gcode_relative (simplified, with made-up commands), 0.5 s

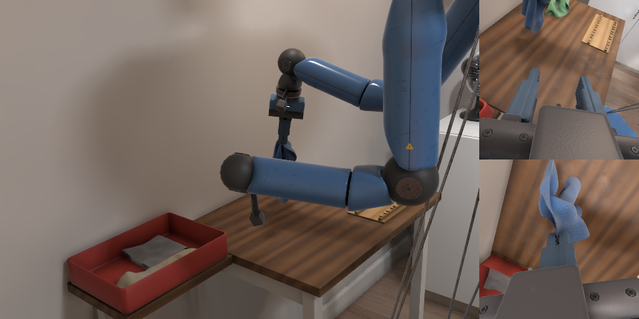R 599 -100 232, 18 -1 -98, -78 -62 -14, 3. L 417 154 220, 32 -83 -45, -93 -36 0, 48. Base. Camera -375 1067 702, 66 -67 -33, -72 -69 -5

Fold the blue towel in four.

T1 G91 G1 X-17.0 Y3.7 Z21.3 A-4.4 B-1.8 C17.3 S0.3
T2 G91 G1 X-3.2 Y-0.9 Z-8.0 A-1.2 B-0.7 C0.0 S48.2
